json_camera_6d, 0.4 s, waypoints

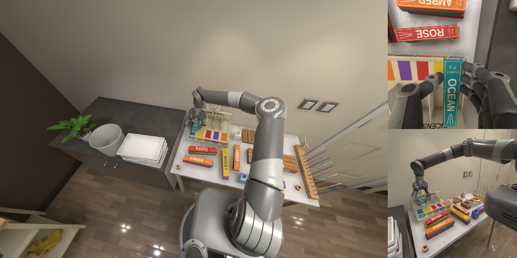R 13 -22 981, -8 64 77, -97 -22 8, 37, tips 0 -31 176, 30 30 177, 0 29 178, -30 30 178. Base. Camera 950, 0 -61 -80
{"arm": {"position": [0.013, -0.022, 0.981], "rotation": [-0.221, 0.740, -0.635, -0.972, -0.220, 0.083], "gripper": 0.037, "thumb": [0.000, -0.031, 0.176], "index": [0.030, 0.030, 0.177], "middle": [0.000, 0.029, 0.178], "ring": [-0.030, 0.030, 0.178]}, "base": [0.000, 0.000, 0.000]}

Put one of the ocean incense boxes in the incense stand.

{"arm": {"position": [-0.006, -0.036, 0.996], "rotation": [-0.212, 0.752, -0.624, -0.974, -0.216, 0.071], "gripper": 0.023, "thumb": [0.000, -0.025, 0.174], "index": [0.030, 0.026, 0.177], "middle": [0.000, 0.026, 0.177], "ring": [-0.030, 0.025, 0.177]}, "base": [0.000, 0.000, 0.000]}
